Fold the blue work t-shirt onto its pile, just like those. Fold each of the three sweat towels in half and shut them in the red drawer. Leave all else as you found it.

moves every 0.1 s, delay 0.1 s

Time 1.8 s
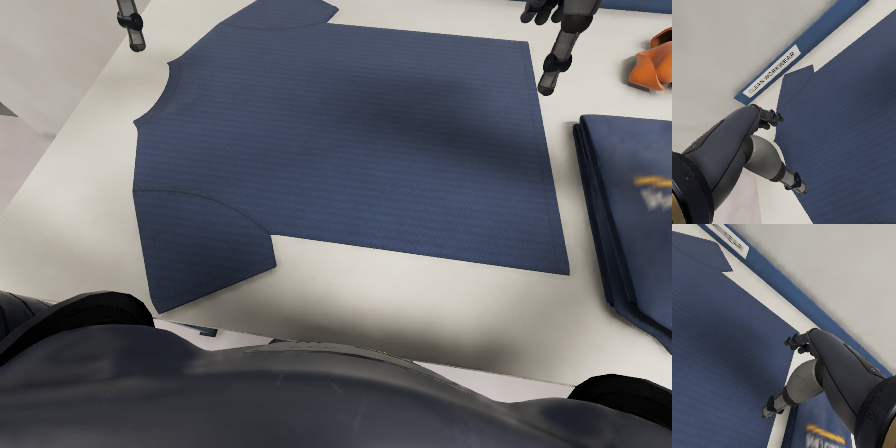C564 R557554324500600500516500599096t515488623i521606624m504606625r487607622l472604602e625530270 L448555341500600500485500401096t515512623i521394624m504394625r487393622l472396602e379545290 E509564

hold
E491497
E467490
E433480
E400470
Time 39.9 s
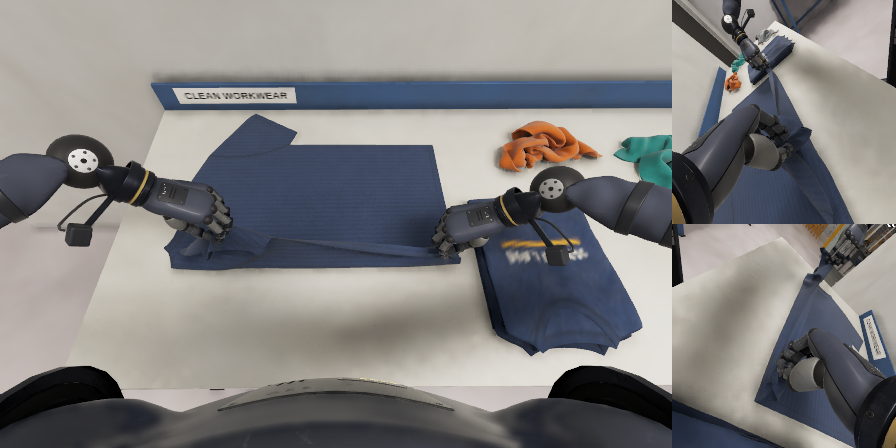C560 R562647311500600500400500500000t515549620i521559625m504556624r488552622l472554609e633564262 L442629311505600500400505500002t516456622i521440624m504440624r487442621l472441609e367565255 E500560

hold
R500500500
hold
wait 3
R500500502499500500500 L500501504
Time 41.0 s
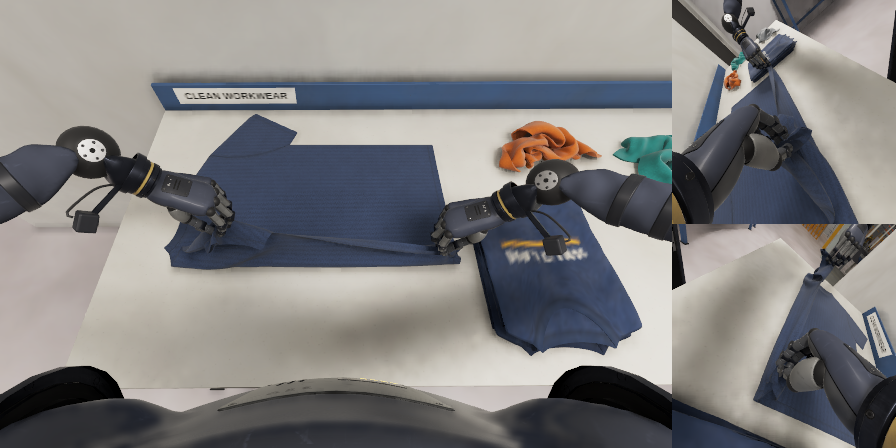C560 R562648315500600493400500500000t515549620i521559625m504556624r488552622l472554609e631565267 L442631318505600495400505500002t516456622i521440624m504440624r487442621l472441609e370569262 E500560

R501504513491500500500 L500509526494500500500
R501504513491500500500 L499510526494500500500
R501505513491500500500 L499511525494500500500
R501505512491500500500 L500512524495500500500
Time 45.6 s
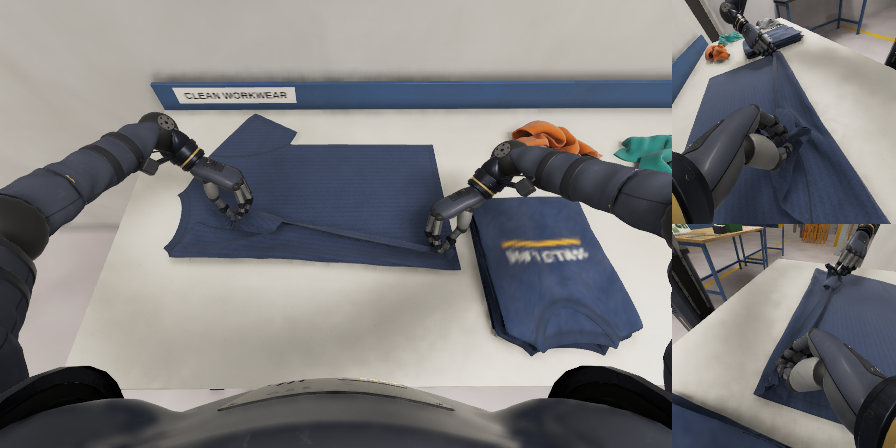C560 R563656318500582443400500500000t515549620i521559625m504556624r488552622l472554609e613577287 L441652338504593463400504499002t516456622i521440624m504439624r487442621l472441609e393583287 E500560

R500497496 L500475486505500499500
R500497495 L500476485505500500500
R500497496 L500478484506500500500e478485482
R500497496 L500481482506500499500
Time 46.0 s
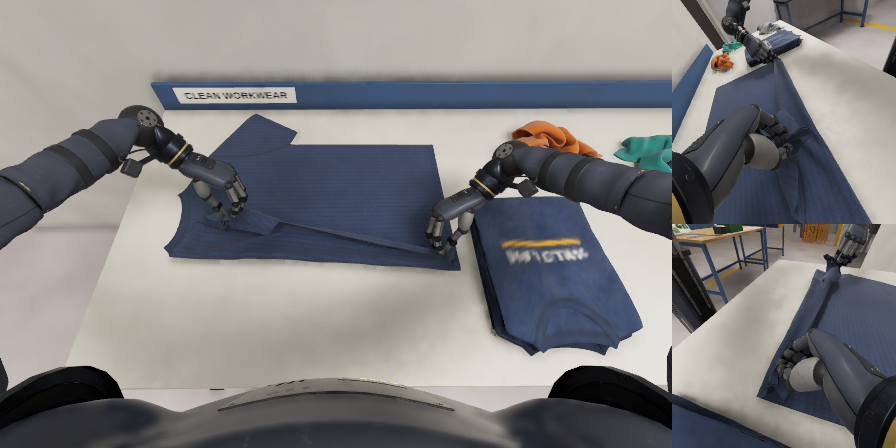C560 R563655317500583444400500500000t515549620i521559625m504556624r488552622l472554609e614576286 L442642332505596471400505499002t516456622i521440624m504439624r487442621l472441609e383578279 E500560

R500497495 L500485481506500499500
R500497495 L500489480506500500500
R500497496 L500492480506500500500
R501497496 L500495479506500499500
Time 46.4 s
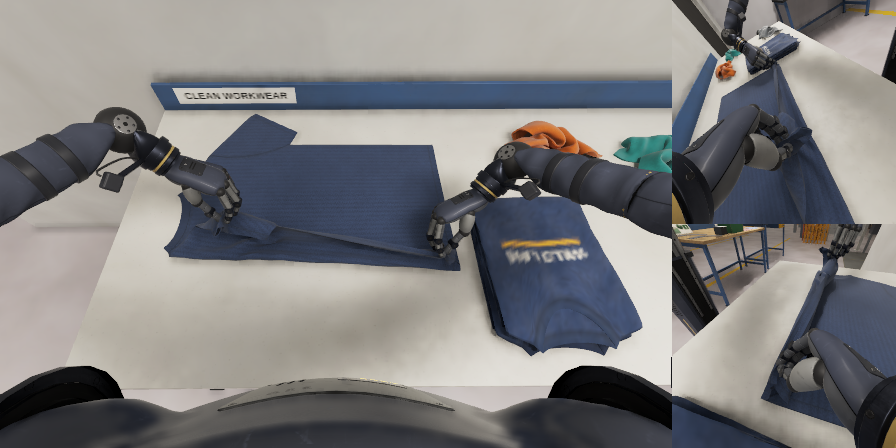C560 R563654315500583444400500500000t515549620i521559625m504556624r488552622l472554609e616576284 L442636324505598481400505499002t516456622i521440624m504439624r487443621l472441609e376574270 E500560

R500498496 L500496477505500499500
R500498496 L500496475506500500500
R500498495 L500497474506500500500
R500498495 L499498473506500500500
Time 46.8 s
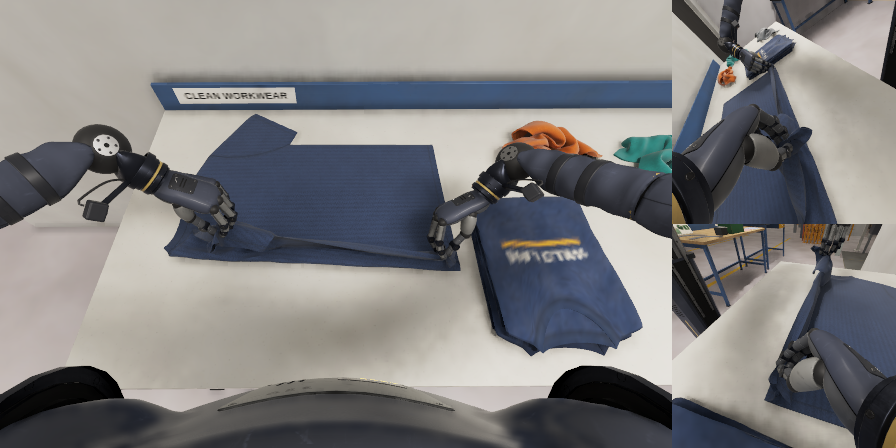C560 R563653313500583444400500500000t515549620i521559625m504556624r488552622l472554609e617575283 L442634314505599490400505500002t516456622i521440624m504439624r487443621l472441609e370569259 E500560

R500498496 L500498473505500500500
R500498497 L500498475505500499500
R500499498 L500499481504500499500
L500500487502500500500
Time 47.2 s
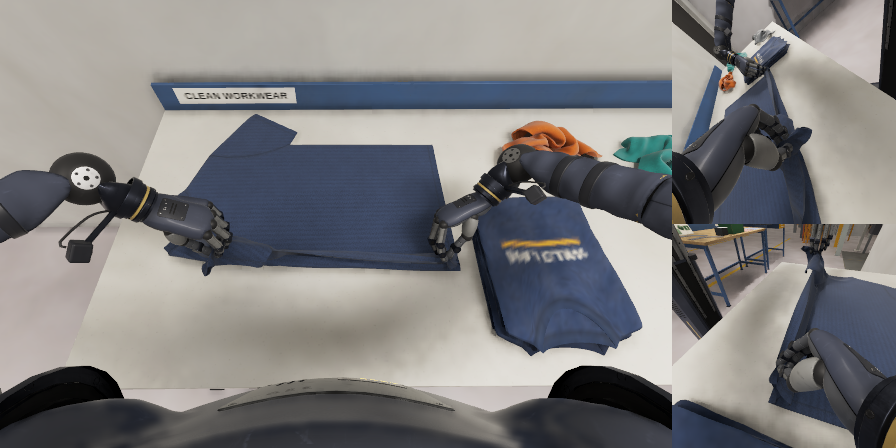C560 R563652312500583444400500500000t515549620i521559625m504556624r488552622l472554609e618575282 L441633303506600498400506500002t516456622i521440624m504439624r487443621l472441609e366564250 E500560

R501500499 L500500493
hold
R500500500
hold
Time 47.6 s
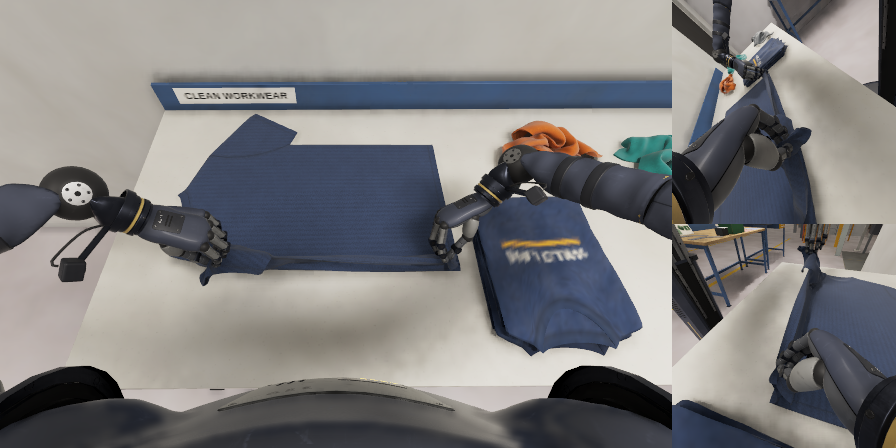C560 R563652311500583444400500500000t515549620i521559625m504556624r488552622l472554609e618574282 L442633301505600499400505500002t516456622i521440624m504439624r487443621l472441609e365563249 E500560

hold
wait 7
R500500499 L500503493
R500500497 L499508485
R501500495 L499512476
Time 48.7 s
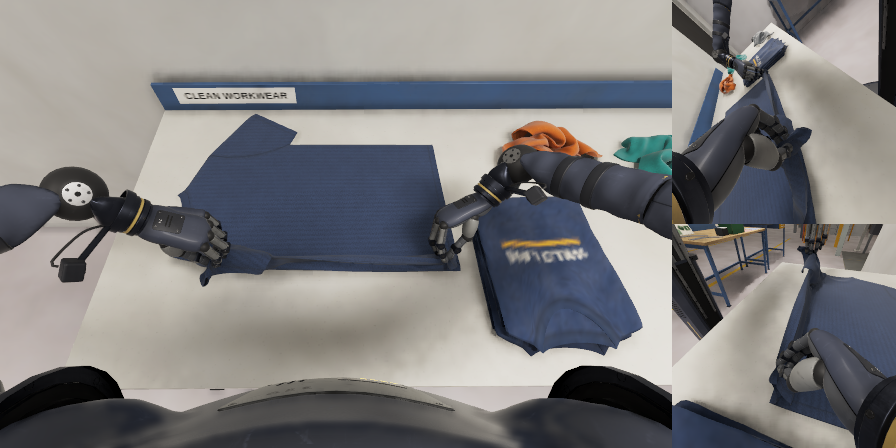C560 R563652311500582443400500500000t515549620i521559625m504556624r488552622l472554609e619574281 L442634299505600499400505500002t516456622i521440624m504439624r487443621l472441609e365562247 E500560

R501501494 L499515470
R500501495 L498516469501500500500
R500501495 L498516471
R500500496 L499514476
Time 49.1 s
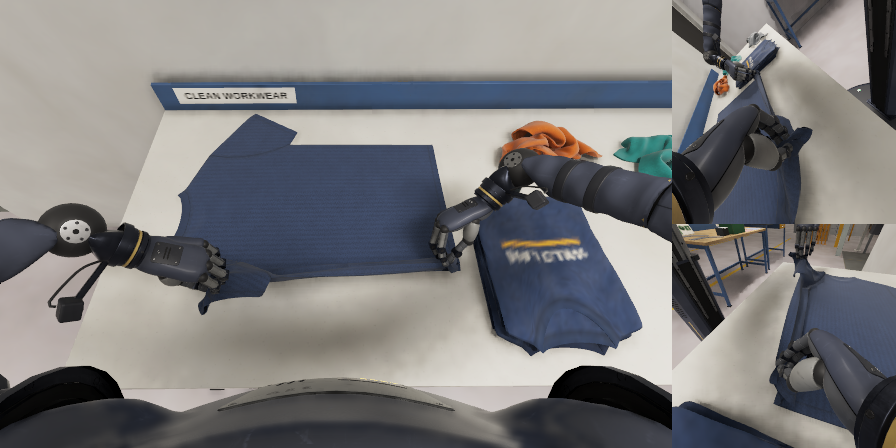C560 R563652309500583444400500500000t515549620i521559625m504556624r488552622l472554609e620574280 L441641287505600500400505500002t516456622i521440624m504439624r487443621l472441609e363558241 E500560

R500500497 L499512481
L499508487
R500501499 L498505492
R500501500e499497503 L498501500
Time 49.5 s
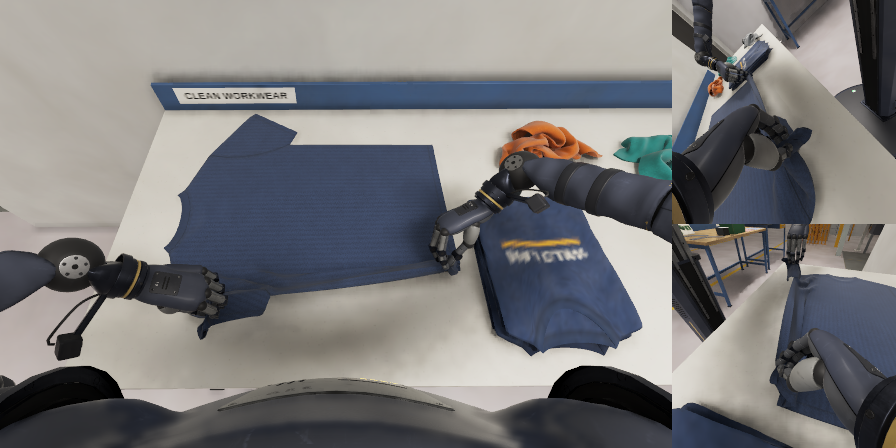C560 R563653308500583444400500500000t515549620i521559625m504556624r488552622l472554609e620574280 L440645279505600500400505501002t516456622i521440624m504439624r487443621l472441609e363557239 E500560

R500500501 L498498507
R500500503 L498494515
R500501504 L498491522
R500501505 L499490528
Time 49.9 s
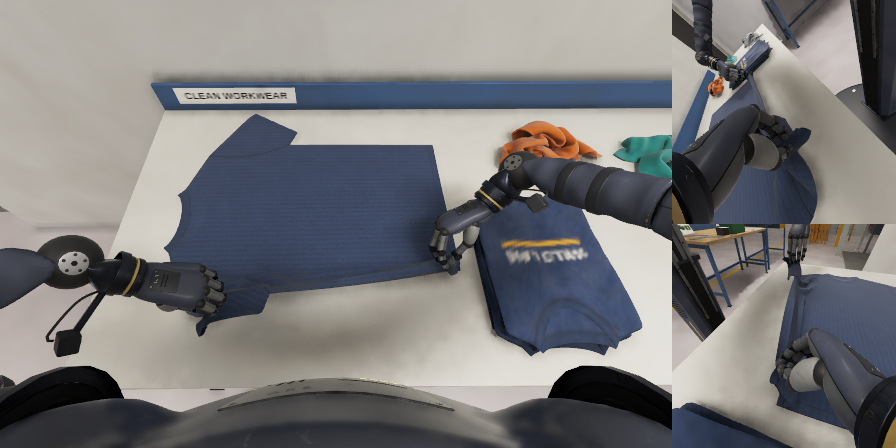C560 R563653308500583444400500500000t515549620i521559625m504556624r488552622l472554609e620574281 L440645282505600500400505501002t516456622i521440624m504439624r487443621l472441609e363558240 E500560

R500500506 L499490531
R501500507 L498490533
R501500507 L499491533e504508518
R500501506 L500494532499499500500
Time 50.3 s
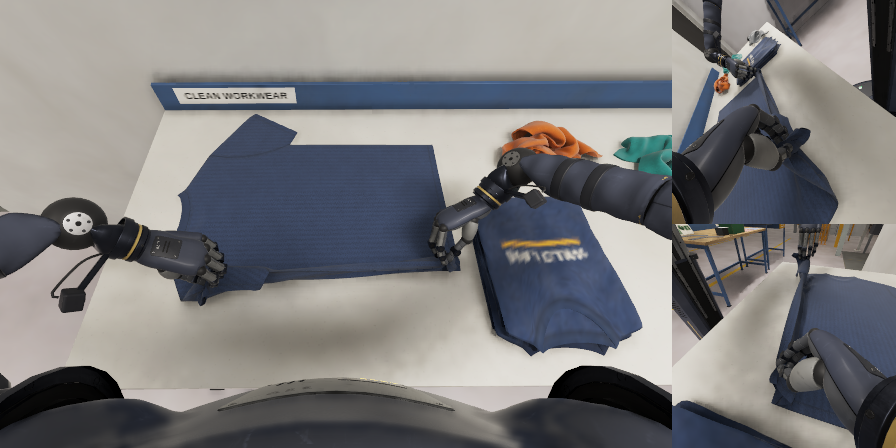C560 R563653311499582443400500500000t515549620i521559625m504556624r488552622l472554609e618574282 L439640297506600500400506500002t516456622i521440624m504439624r487443621l472441609e365563247 E500560

R500501506 L500497530497499500500
R500501505 L499502528494500500500
R501502506 L499505528491500501500
R501502506 L500508528490500501500
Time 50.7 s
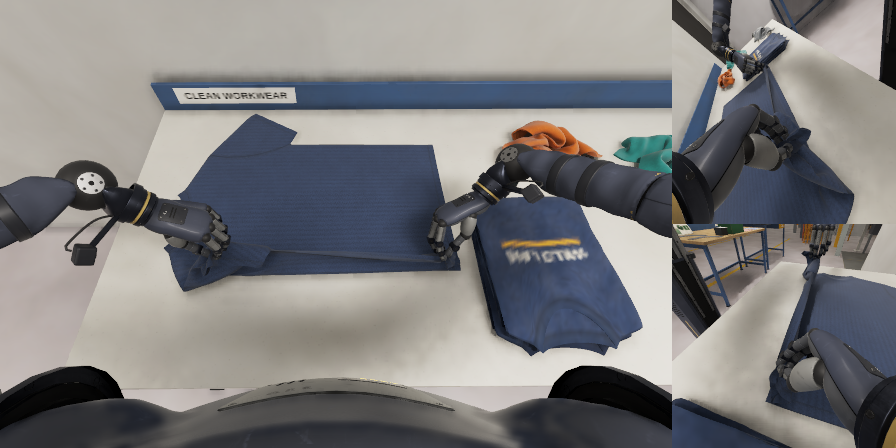C560 R563653313499582443400500500000t515549620i521559625m504556624r488552622l472554609e617575284 L439639309506600494400506500002t516456622i521440624m504439624r487443621l472441609e368567255 E500560

R500503506 L500510528490500500500
R500503506 L500512527489500500500
R501503506 L500513526489500501500
R501503506 L500514525489500501500
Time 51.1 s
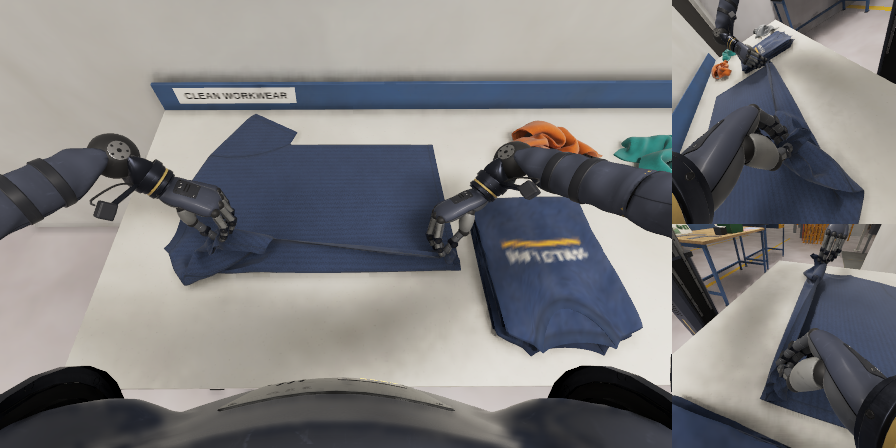C560 R563655316499583443400500501000t515549620i521559625m504556624r488552622l472554609e614576286 L439644322506597476400505499002t516456622i521440624m504439624r487443621l472441609e378578272 E500560

R501504506 L500514524488500501500
R501504506 L500516523487500500500
R500504506 L500518522487500500500
R500504506 L500519520488500501500
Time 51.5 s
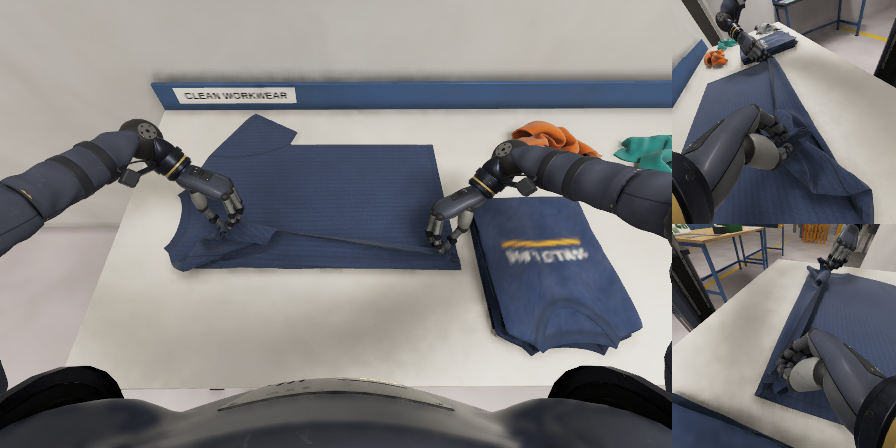C560 R563656319499582443400500500000t515549620i521559625m504556624r488552622l472554609e611578288 L439650331506590458400505498002t516456622i521440624m504439624r487443621l472441609e393584286 E500560

R501504505 L499518518489500501500
R501504503 L499514513492500501500
R500503502 L500510508495500501500
L499505504
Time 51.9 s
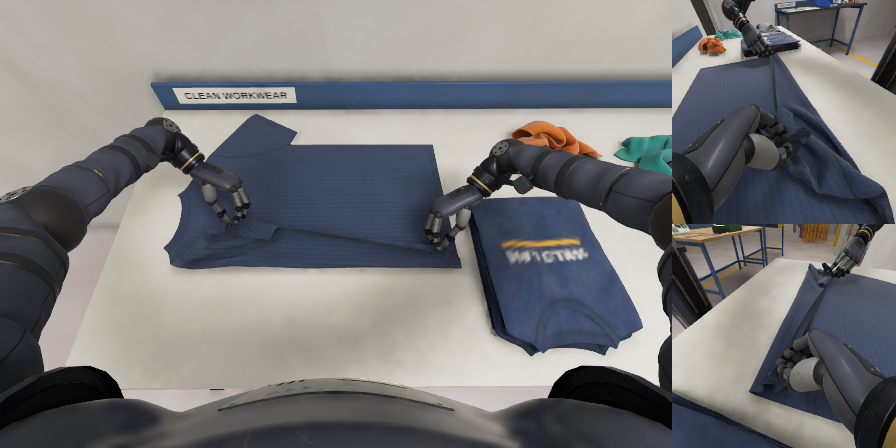C560 R563658321499582443400500500000t515549620i521559625m504556624r488552622l472554609e609579289 L439657337506583445400505497002t516456622i521440624m504439625r487443621l472441609e411588297 E500560

hold
L499500500500500501500
L499500500
R501500500
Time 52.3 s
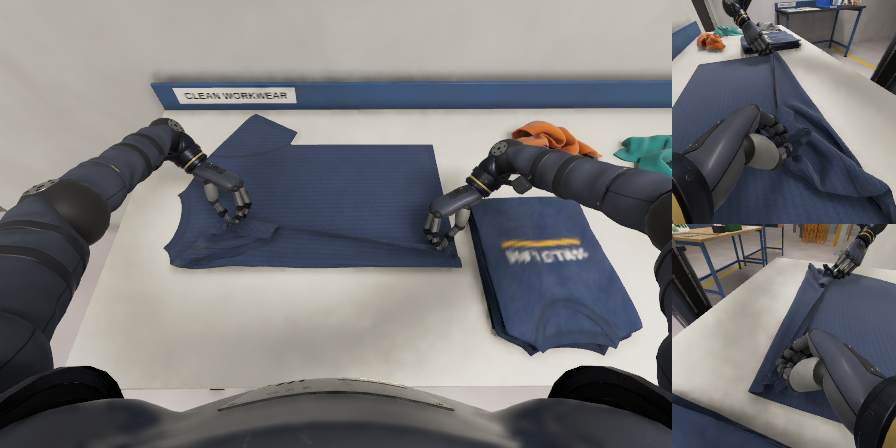C560 R563658321500583444400500500000t515549620i521559625m504556624r488552622l472554609e609579289 L439658338505582444400504497002t516456622i521440624m504439625r487443621l472441609e413588298 E500560

hold
hold
R501500501 L499501505
R502501501 L499501510
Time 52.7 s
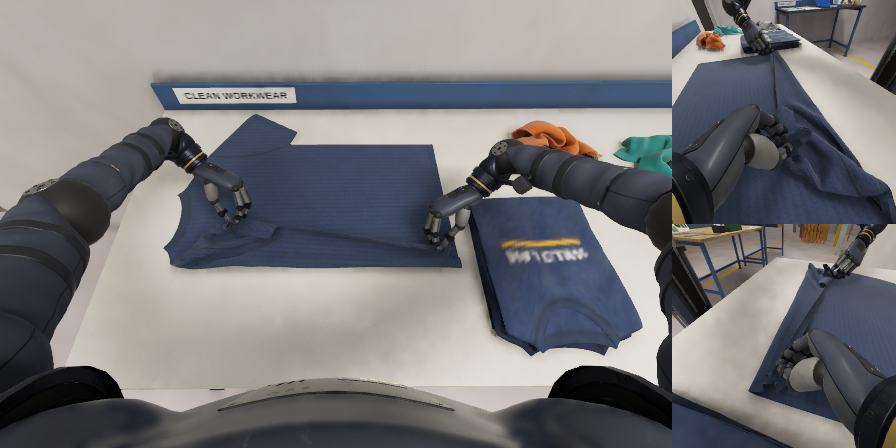C560 R563658321500583444400500500000t515549620i521559625m504556624r488552622l472554609e609579289 L439658338505582444400504497002t516456622i521440624m504439625r487443621l472441609e414587299 E500560

R502502502 L501501510
R502502502 L501500505e536497514
Le521498508
hold
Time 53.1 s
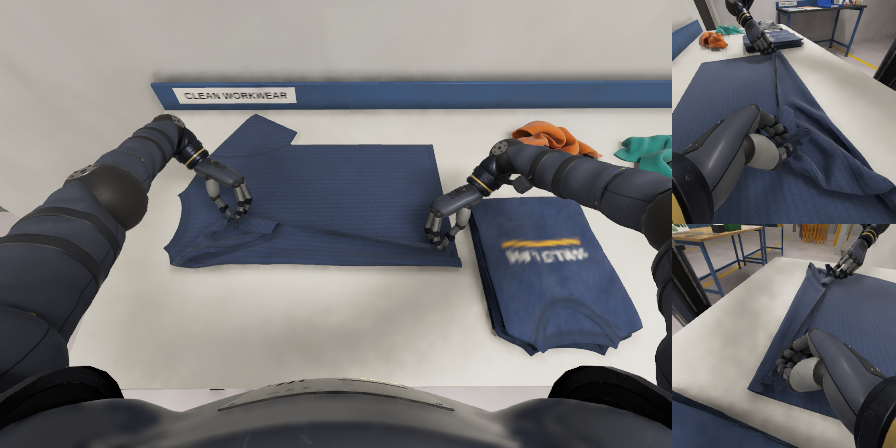C560 R564659322499582443400500501000t515549620i521559625m504556624r488552622l472554609e608580289 L439658341505582444400504497002t516456622i521440624m504439625r487443621l472441609e427586304 E500560

hold
hold
R501500500
hold
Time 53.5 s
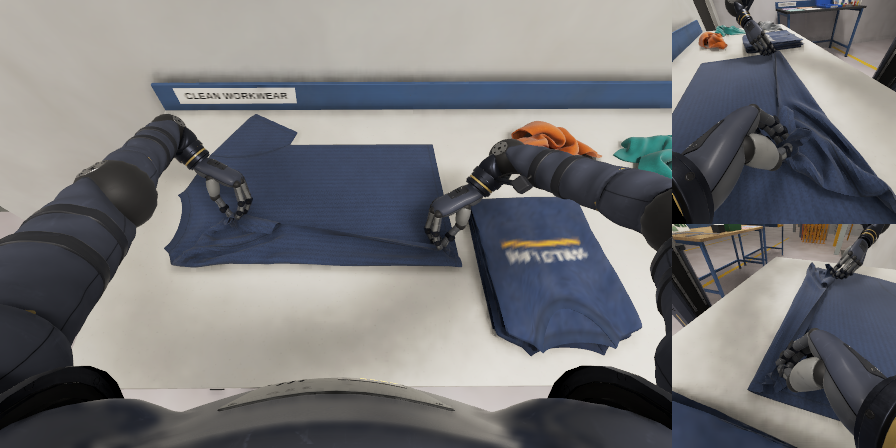C560 R564659322500583444400500500000t515549620i521559625m504556624r488552622l472554609e609580289 L439658341505582444400504497002t516456622i521440624m504439625r487443621l472441609e428586304 E500560

Rt505527483 Le493501497
Rt504520489i499481492m501493497r500501500l500501500
Rt501502499i499492497m501499500r500505500l500505500
Rt500487503i499500499m500503501r500508500l501506500 Lt500493497i500507498m500504499l500499500
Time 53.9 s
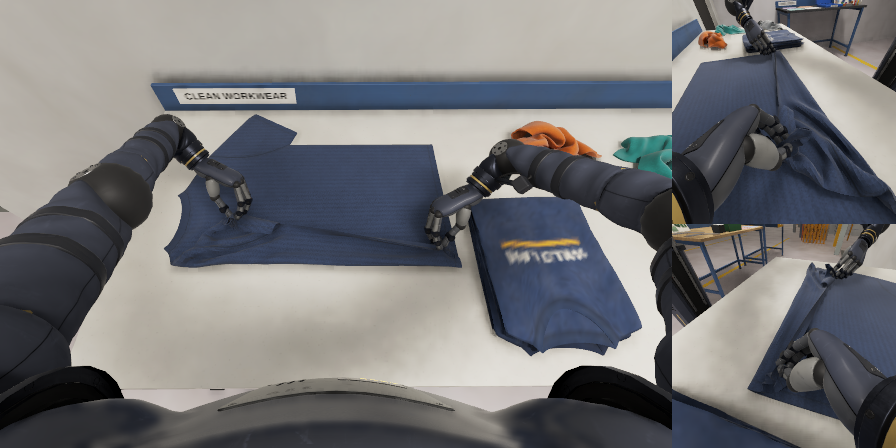C560 R564659322500583444400500500000t516549620i522559626m504556624r488553622l472555609e609580289 L439659341505582444400504497002t516456622i521440624m504438625r487443621l472441609e426587303 E500560

Rt499485504i499500500m500503501l500507500 Lt499504501i500501500m500501500r500496500l500495500e497501499
Rt500481504i499504500m500507501r500507500l500507500 L501499501t499513503i500497501m500498501r500493500l500493500
R500500500t500488502 Lt499514503i500496501m500497500l500494500
Rt500495500i500503500m500503500 Lt499512502i500496501l500496500
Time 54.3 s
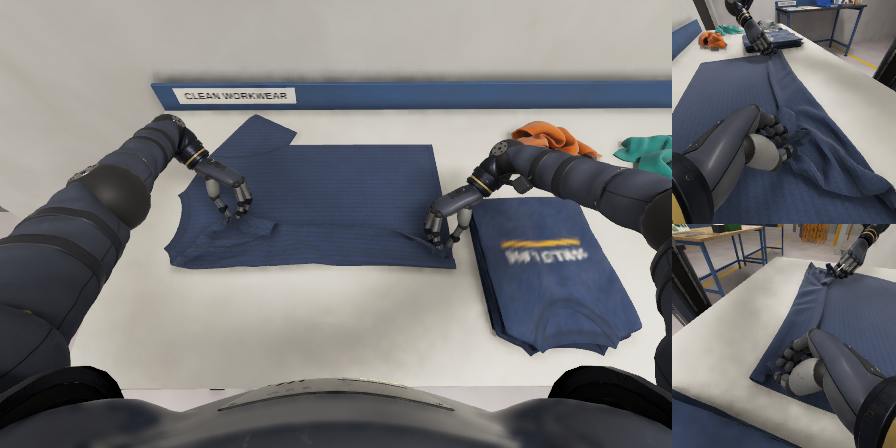C560 R564659322500582443400500500011t515534624i521560625m504560625r488560622l473562609e608580289 L439658341505582444400504497007t516461623i521440625m504438625r487439621l472437609e425587303 E500560

Rt500501500 Lt500505500
Lt500501500
hold
hold
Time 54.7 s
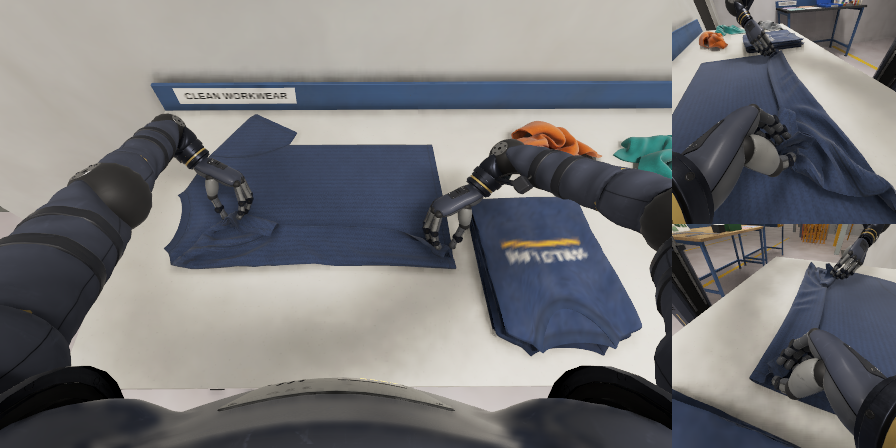C560 R564659322500582443400500500018t515530625i521563625m504563625r488563622l473565609e608580289 L439658341505583444400504497021t515471624i521436626m504435625r487436621l472433609e426586303 E500560

hold
hold
hold
Rt500499499i500501500m500501500r500501500l500501500 L500500499501500499500t500501500i500499500m500499500r501498500l500499500e487503495
Rt500497499i500503500m500503500r500503500l500504500 Lt500503500i500496500m500497500r501496500l500497500e479504491
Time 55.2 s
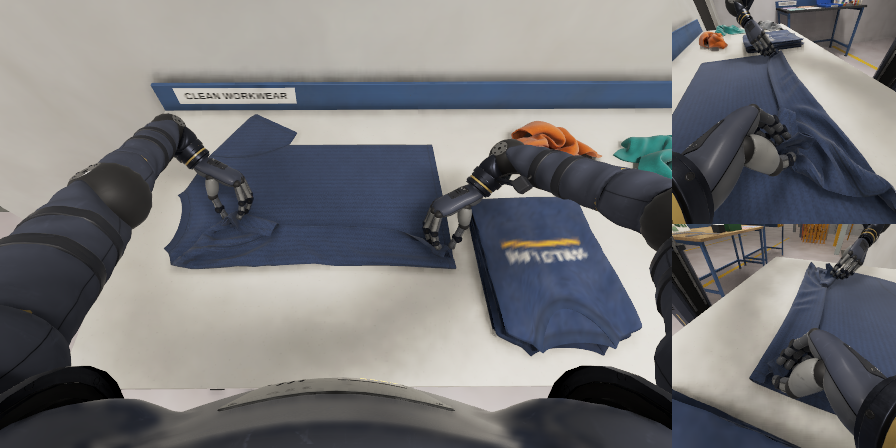C560 R564659322500582443400500500018t515531625i521563625m504563625r488563622l473565609e608580289 L439658341505583444400504497021t515471625i521436626m504435625r487435621l472433609e423587302 E500560

R499499500r500504500 L499500499503499500500
R499499501t500496500i500504500m500503500r500504500l500504500 L499499500504499500500t500503500i500497500m500497500r500497500l500497500
R499499502t500496500i500504500m500504500r500504500l500504500 L499498501505500500500t500504500i500496500m500496500r500496500l500496500
R500499502t500496500i500504500m500504500r500504500l500504500 L501498502505500499500i500497500m500497500
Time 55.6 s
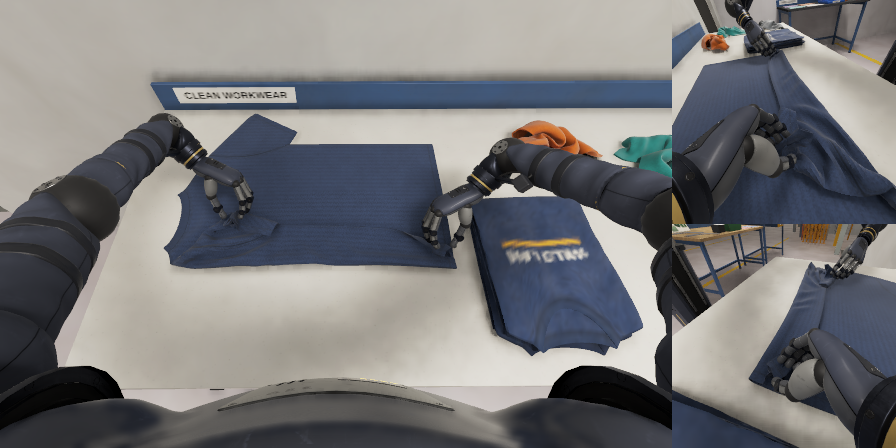C560 R564659323500582443400500500026t515526624i521567625m504567625r488568622l472570609e608580290 L439657342505586449400504497029t515475625i521431626m504431625r488431621l472429609e414587298 E500560

R500498502t500495500i500505500m500505500r500505500l500505500 L501498502505500499500t500505500i500495500m500495500r500495500l500495500
R500497503 L500498502505500500500t500503500i500497500m500497500r500497500l500497500
R499496503503500500500t500495500i500505500m500505500r500505500l500505500 L499497502506500500500t500506500i500495500m500495500r500495500l500495500
R500494503506500500500r500503500 L499495502508500500500t500503500i500498500m500498500r500498500l500497500
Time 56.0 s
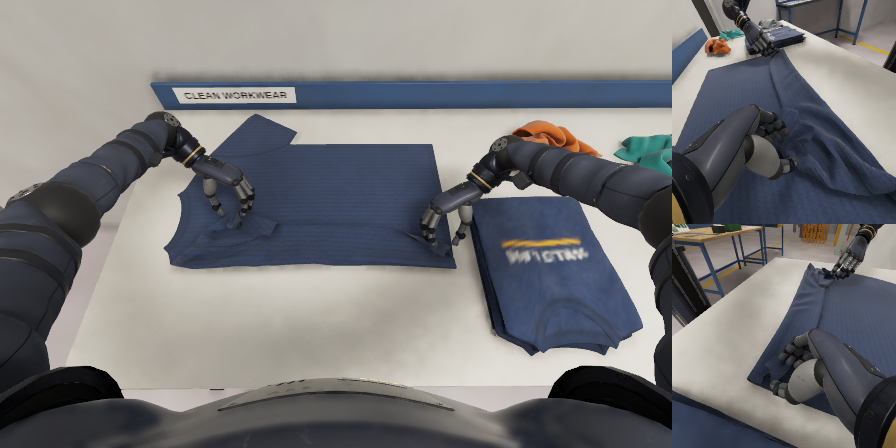C560 R564657324500583445400500500036t515522624i521573625m504573625r488574622l472575609e609579290 L439657343505590456400505498038t515479625i521426626m504426625r488426621l472424609e408587295 E500560

R501489505510499500500t500496500i500504500m500504500r500503500l500504500 L500490504511500500500t500505500i500496500m500496500r500496500l500495500
R501484507513500500500t500496500i500503500m500503500r500503500l500503500 L500485505512500499500l500497500
R500481508515500500500m500503500 L500482506513500499500t500504500i500496500m500496500r500496500l501496500
R500479510515500501500t500496500i500503500m500503500r500503500l500503500 L500480507513500500500
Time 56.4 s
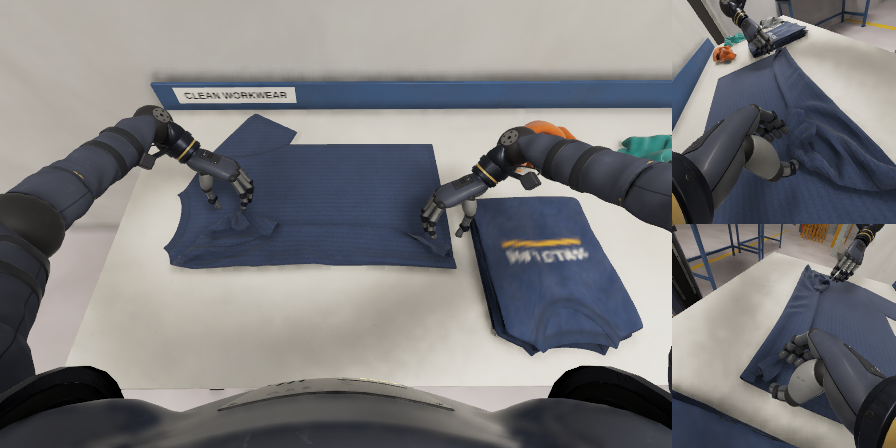C560 R564652327500592461400500500045t515517624i521577625m504577625r488577622l472580609e616574285 L439651346506596472400506499047t515484625i521422626m504422625r488422621l472419609e398585289 E500560

R500479511515500501500e515483490 L500481508513500500500t500504500i500496500m500496500r500496500l500497500
R501481511514501500500 L500483509512499500500l500498500
R501485510509505499500r500501500 L500487509508494500500
R500489511505510499500 L500489509504489500500
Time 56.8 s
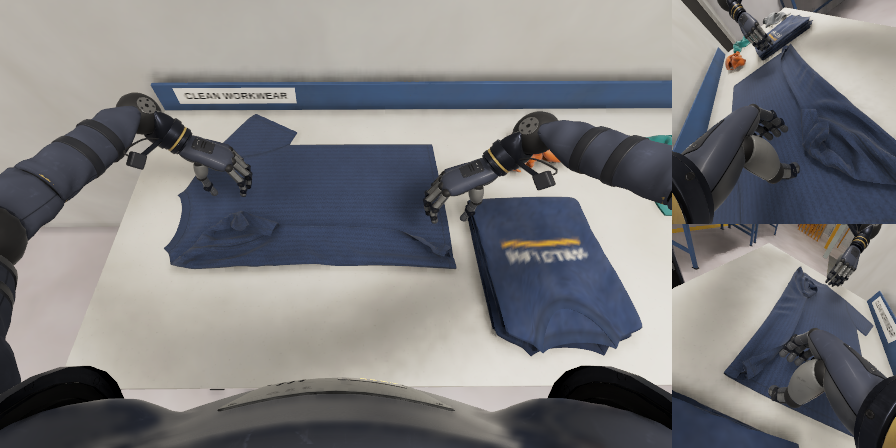C560 R564644333500598479400500503050t515514624i521579625m504579625r488579622l472582609e621568281 L439644350506599489400505496054t514488625i521419626m504419625r488418621l472416609e391583285 E500560

R500490511503513499500 L500490509502487500500
R500490511502515499500 L500490509501486500500
R500490511502515499500 L500491508501485501500
R500490511502514499500 L499491508501485501500
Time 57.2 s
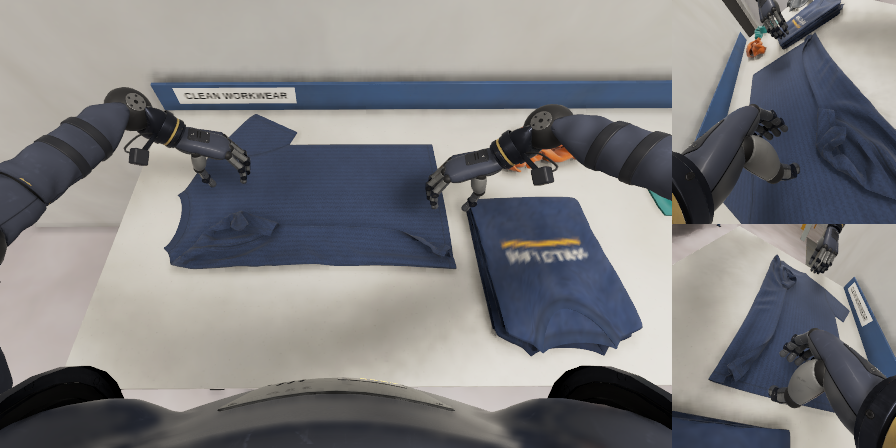C560 R564640338497599483403501524050t515514624i521579625m504579625r488580622l472582609e624565278 L439640354507599492403505475055t514488625i521419626m504418625r488418621l473416609e387581282 E500560

R501491511502514499500 L500490509501486500500
R500491511502515499500 L500490509501486500500
R500491512502515499500 L500491509501485501500
R500491511502514499500 L500491509501485501500
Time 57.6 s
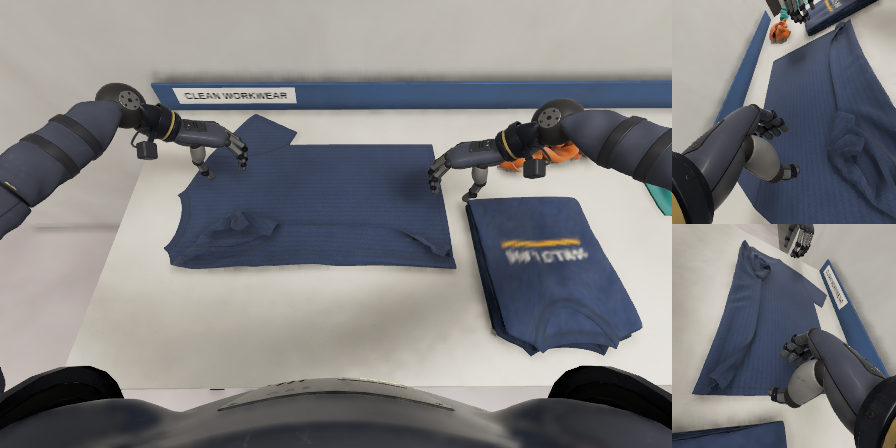C560 R564636343496599487411502545050t515514624i521579625m504579625r488580622l472582609e626563276 L439636358507600495411504455055t514488625i521419626m504418625r488418621l473416609e385579280 E500560

R500491511502514499500e503490498 L500491509501486501500
R500491511502515499500e503489498 L500492509501486501500
R500492511502515499500e502491499 L500492509501485500500
R500493511502514499500 L500492509501485500500
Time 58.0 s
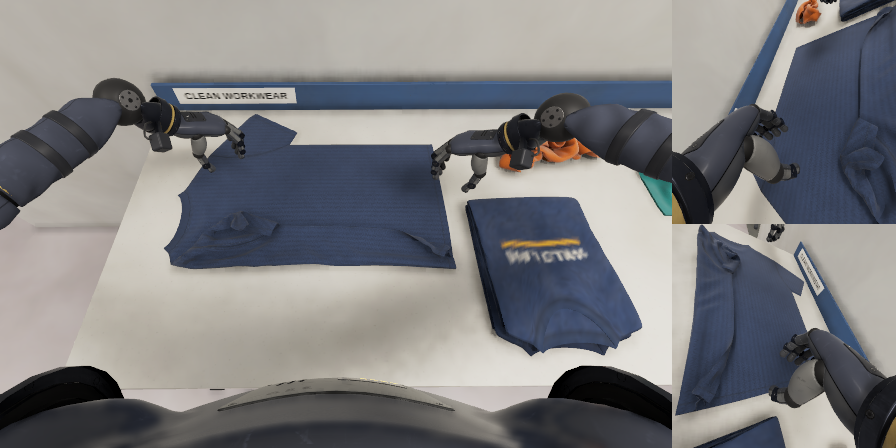C560 R564632348495599491423502564050t515514624i521579625m504579625r488580622l472582609e627559276 L439632363507600498423504436055t514488625i521419626m504418625r488418621l473416609e383577279 E500560

R500493512502514499500 L500492509501486501500
R500492512502515499500 L501493509501486501500
R500493511502515499500 L500493509501485501500
R500494512502514499500 L500493509501485501500
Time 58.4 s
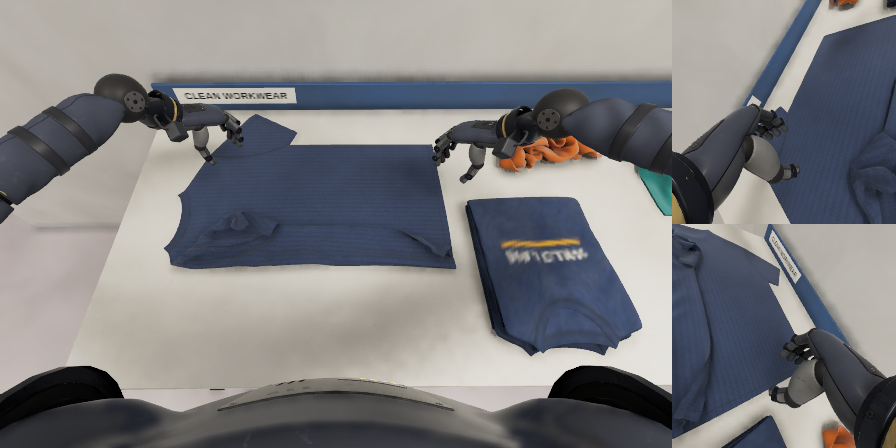C560 R564629354495600495439501579050t515514624i521579625m504579625r488580622l472582609e627556277 L439629367506600501439504421055t514488625i521419626m504418625r488418621l473416609e383576279 E500560

R500495512502514499500 L500494510500486501500
R500495511502515498500 L501495510500486500500
R499495511502515498500 L500495510501485501500
R499495512502515499500 L500495509501485501500
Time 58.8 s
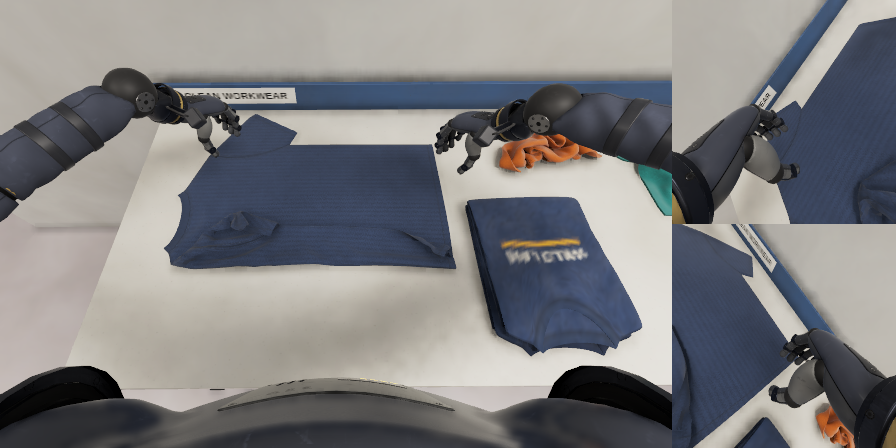C560 R564627359496600499458499591050t515514624i521579625m504579625r488580622l472582609e626556279 L439627371504600502458504409055t514488625i521419626m504418625r488418621l473416609e384575281 E500560

R500496512501515499500e495499507 L501496509501486501500
R500497512502515499500e494500508 L501496510501486501500
R499497513502514499500e494501508 L500497510501485501500
R500498512502514499500e493503509 L500498509501485501500
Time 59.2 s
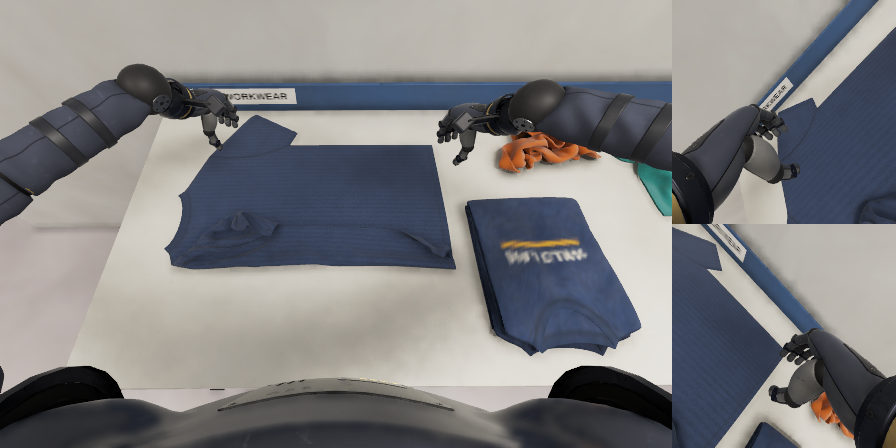C560 R564626364497600502476498597050t515514624i521579625m504579625r488580622l472582609e624556281 L439626375503600504477504403055t514488625i521419626m504418625r488418621l473416609e386576283 E500560

R500497512502514499500e492502510 L501499509501487501500
R499498510502513499500 L500499508501488501500
R499499507501509499500 L500499506500491500500
R500501504501506499500 L500499504500494500500
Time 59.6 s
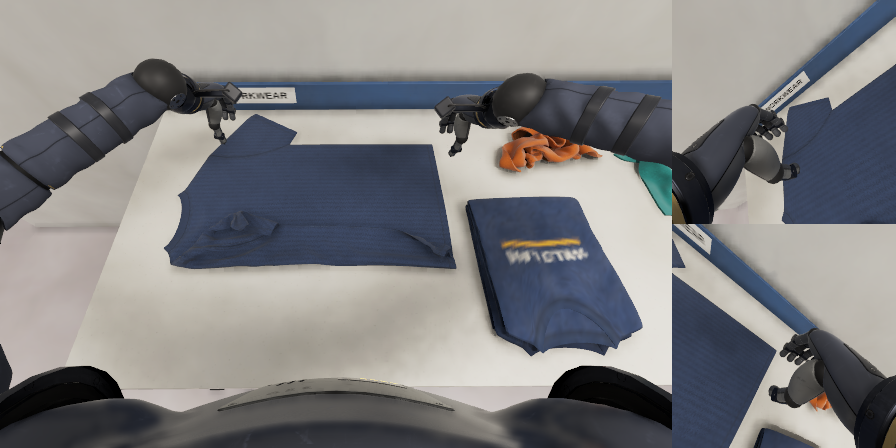C560 R564624369499600505497495600050t515514624i521579625m504579625r488580622l472582609e620557286 L439625379501600505497505400055t514488625i521419626m504418625r488418621l473416609e390578287 E500560

R500500502
R500500500500501500500 L500500500
hold
hold
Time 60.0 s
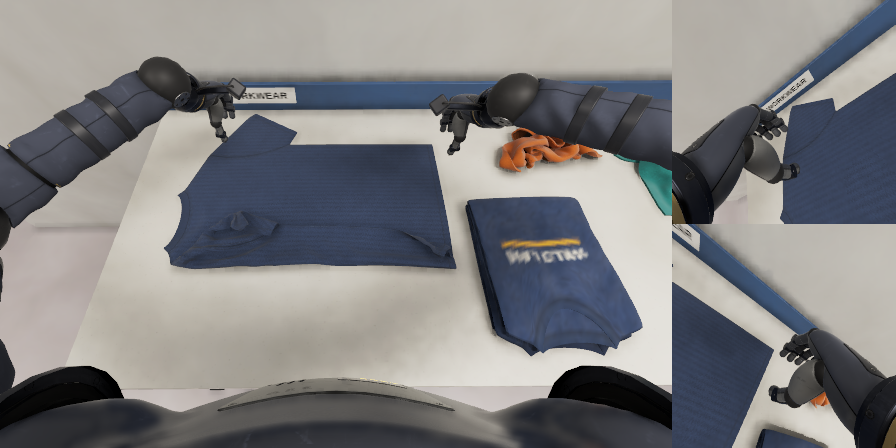C560 R564625370500600505500495600050t515514624i521579625m504579625r488580622l472582609e619557286 L439624380500600506499506400055t514488625i521419626m504418625r488418621l473416609e391578287 E500560

R499502495499500500500 L500502495499499500500
R499504488498500500500 L501504489498499500500
R499506479497500500500 L501506482497500500500e493499493
R499508471496500500500 L502508475496500500500e491498491
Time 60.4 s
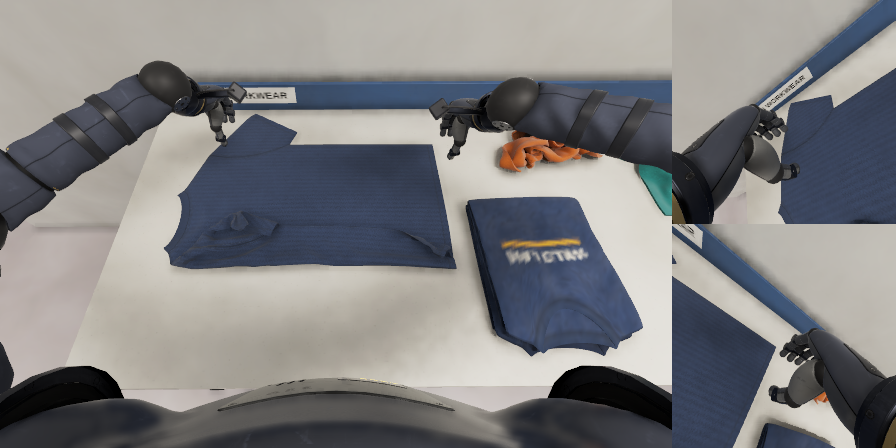C560 R563626364500600503500497600050t515514624i521579625m504579625r488580622l472582609e621558284 L439626375500600503500503400055t514488625i521419626m504418625r488418621l473416609e389578285 E500560

R499510466495500500500 L502509471495500500500e490499489
R498510464494499500500 L502510469494500500500
R498510464494500500500 L501511468494500500500
R498511464494500500500 L502512469494501500500
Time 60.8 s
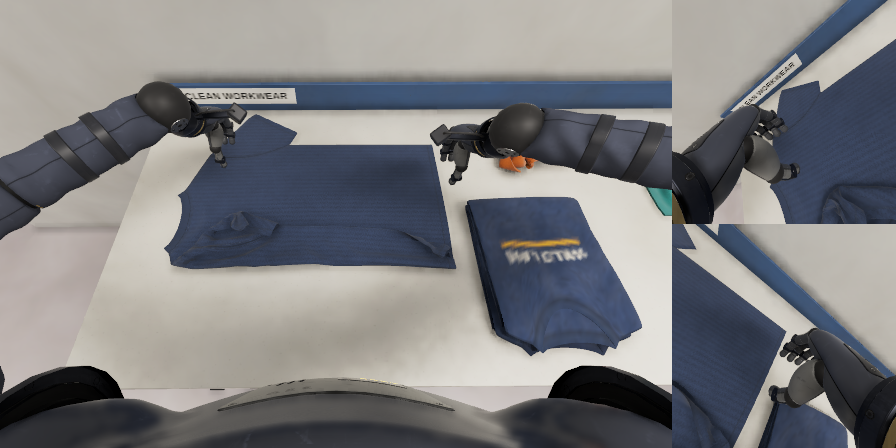C560 R563631349500600495500505600050t515514624i521579625m504579625r488580622l472582609e625559279 L440631362500600495500495400055t514488625i521419626m504418625r488418621l473416609e385578280 E500560

R498511464494500500500 L502511469494500500500
R498511464494500500500 L503511468494500500500
R498511463494500500500e505500491 L502511468494500500500
R498511463494500500500 L502511469494500500500
